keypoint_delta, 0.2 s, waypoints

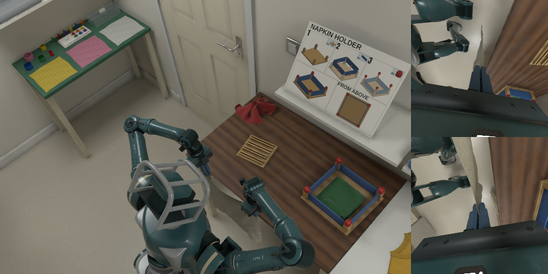R 3 1410 696, -1 100 0, 73 1 68, 2. L -195 1415 909, 23 94 -25, 74 0 68, 2. Base. Camera 2369, -11 78 61, 99 14 0

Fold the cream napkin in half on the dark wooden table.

R499500499505500505498500498 L500501500497500497503500503 B501500500
